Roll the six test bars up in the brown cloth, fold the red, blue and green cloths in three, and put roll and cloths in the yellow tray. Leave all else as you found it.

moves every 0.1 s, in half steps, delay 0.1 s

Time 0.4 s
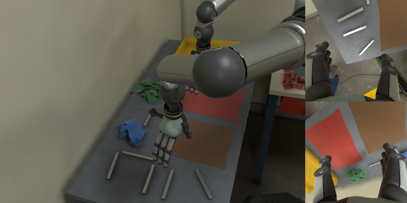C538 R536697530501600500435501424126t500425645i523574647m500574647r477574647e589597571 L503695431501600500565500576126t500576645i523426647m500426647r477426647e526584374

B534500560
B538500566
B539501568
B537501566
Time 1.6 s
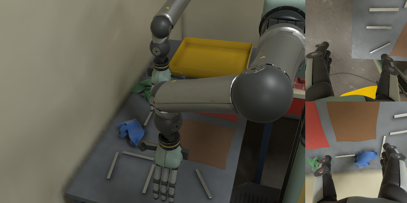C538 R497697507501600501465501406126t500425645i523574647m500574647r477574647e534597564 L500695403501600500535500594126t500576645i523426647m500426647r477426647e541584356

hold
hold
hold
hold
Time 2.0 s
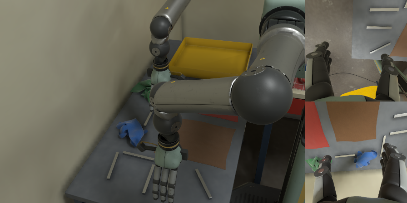C538 R496697507501600501465501406126t500425645i523574647m500574647r477574647e534597563 L499696403501600500535500594126t500576645i523426647m500426647r477426647e541584356

R509498508500494500500 L507500505500492500500t500499500i500501500m500501500r500501500
R511502516500488500500t500504500i500496500m500496500r500496500 L511506508500484500500t500496500i500504500m500504500r500504500
R514504525500484500500t500507500i500493500m500493500r500493500 L514514513500476500500t500492500i500508500m500508500r500508500
R517504529500478500500t500510500i500490500m500490500r500490500 L517516517500470500500t500490500i500510500m500510500r500510500
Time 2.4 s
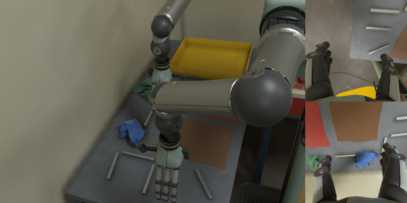C538 R498698511501600501474501404121t500430645i523568647m500568647r477568647e534597566 L501698405501600500522499598120t500570645i523432647m500432647r477432647e541587356

R521506532500476500500t500510500i500490500m500490500r500490500 L519518519500466500500t500489500i500510500m500510500r500510500
R521506532500476502500t500509500i500489500m500489500r500489500 L521518520500466502500t500491500i500510500m500510500r500510500
R521504534500476500500t500507499i500489499m500489499r500489499 L521518520500466502500t500493500i500511500m500511500r500511500
R521504534500474500500t500506499i500489499m500489499r500489499 L519516519500466500500t500494500i500511500m500511500r500511500
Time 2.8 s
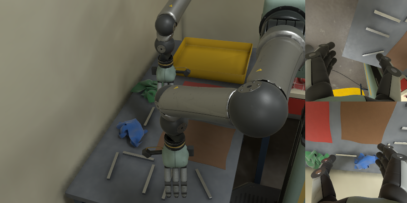C538 R502699518501600501492501400097t500440645i523555647m500555647r477555647e537596573 L505702409501600500496500600097t500560646i523445647m500445647r477445647e540593355

R519506532500476500500t500506500i500489500m500489500r500489500 L517516517500466500500t500494500i500511500m500511500r500511500
R519506532500476500500t500507500i500489500m500489500r500489500 L517518517500466500500t500493500i500511500m500511500r500511500
R521504532500476500500t500508499i500489500m500489500r500489500 L519518519500466500500t500492499i500511500m500511500r500511500
R521504534500476500500t500509500i500489500m500489500r500489500 L519518519500466500500t500491499i500512500m500512500r500512500
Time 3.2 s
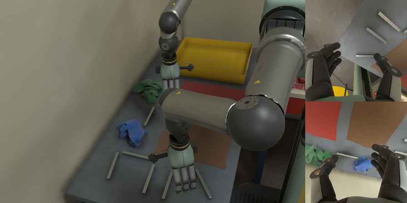C538 R506701524501600501511501401077t500447645i523542646m500542646r477542646e539595579 L508706413501600500471500596077t500553645i523458647m500458647r477458647e540602355

R521506532498476500500t500510500i500490500m500489500r500489500 L519518517500466500500t500491500i500512500m500512500r500512500
R521506532498474500500t500510500i500495500m500495500r500495500e512490522 L519518517500466500500t500490500i500512500m500512500r500512500
R519506534500476500500t500510500i500495500m500496500r500496500 L519518517500466500500t500490500i500511500m500511500r500511500
R519504532500476500500t500510500m500498500r500498500 L519518517500468500500t500490500i500505500m500505500r500505500
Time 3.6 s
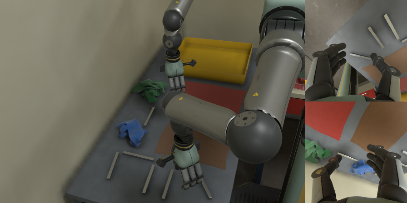C538 R509702530501600500527500404061t500456645i523535646m500535646r477535646e542593585 L511710416501600501450500587056t500544645i523470647m500470647r477470647e540610355

R521504534500476500500t500502500i500499500m500499500r500499500 L519518519498466500500t500490500i500504500m500504500r500504500
R521506532500476502500t500508499i500495499m500494499r500494499 L519518519498466502500t500489500
R519506532500476502500t500501500i500499500m500499500r500499500 L517518519500466502500t500492500i500501500m500501500r500501500
R521506534500476500500t500504500 L517518517500466500500t500492498i500505499m500505499r500505499e497526508
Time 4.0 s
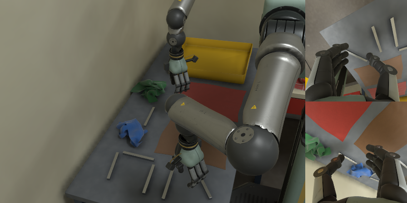C538 R513704538500600500546500411051t500462645i523532646m500531646r477531646e546592591 L515715421500600500427500569041t500532645i523473647m500473647r477473647e541620356

R521504532500476500500t500506499i500498500m500498500r500498500 L519516517500466500500t500499500i500501500m500501500r500501500e492520509
R519506534500476500500t500514497i500494499m500494499r500494499 L519516519500466500500t500497500e492522509
R519506534500476500500t500502500i500501500m500501500r500501500 L519518519500466500500t500493499i500502499m500502499r500502499e494528509
R519504532500474500500 L517518517500466500500t500485496i500506498m500506498r500506498e494526511
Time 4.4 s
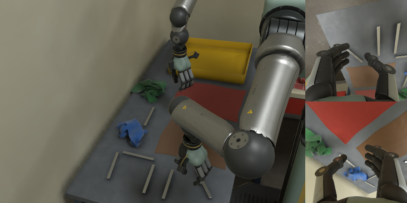C538 R517705544500600500560500420041t500470644i523529646m500529646r477529646e549591596 L518719424501600500414500551036t500529645i523475647m500475647r477475647e539624358

R521504532500474500500 L517518517500466500500t500499500i500499500m500499500r500499500e494524511
R521506532500476500500 L519518519500466500500e494526511
R521506532500476500500e520508526 L519518519500466500500t500506502e494526513
R519506532500476500500t500499500e525518531 L517518519500466502500e492522513
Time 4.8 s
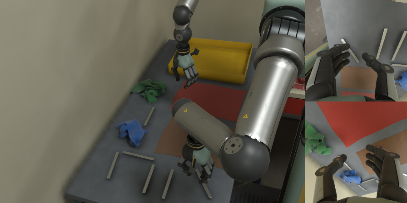C538 R521706551500600500574500432048t500466645i523532646m500533646r477533646e554591601 L522723428501600500404501527034t500526644i523475646m500475646r477475646e538629361

R519506534500476500500 L519518517500466500500
R521506534500476500500 L519518519500466500500
R519504532500476502500e526510527 L519518517500466500500e496524513
R519504532500476502500e531520532 L519518517500466500500e491520515
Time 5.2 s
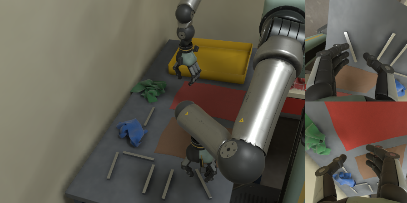C538 R524708558500600500585500447049t500466645i523532646m500533646r477533646e559593607 L525727432501600500400501501035t500527645i523475647m500475647r477475647e537634363

R521506532500476500500e528516527 L517518519500466500500e493522515
R521506532500476500500 L517518519500468500500
R516506527500480500500 L514514515500474500500
R511502518500486500500e518510515 L512510510500480500500
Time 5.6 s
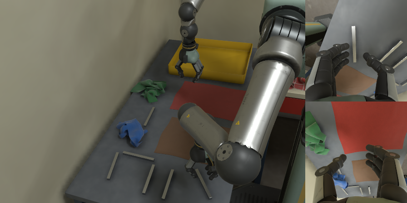C538 R528709565500600500593500464049t500466645i523532646m500533646r477533646e565595612 L529731436501600500403501477035t500527645i523475647m500475647r477475647e537638366

R507500509
hold
L502498500
hold
hold
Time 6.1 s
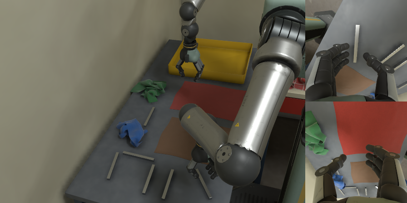C538 R528710565500600500594499465049t500466645i523532646m500533646r477533646e567596614 L529732436501600500403500474035t500527645i523475647m500475647r477475647e537640366

hold
R504498501 L504498501
R506498501
L504498501
hold
R502498500
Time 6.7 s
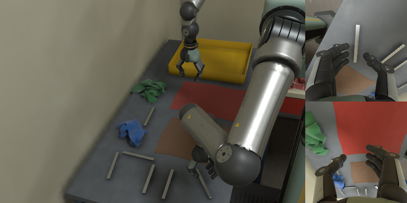C538 R529709565500600500594499465049t500466645i523532646m500533646r477533646e567596614 L529732436501600500403500474035t500527645i523475647m500475647r477475647e537640366

hold
L502504500
L502512500
L502524500500498502500
L500534500
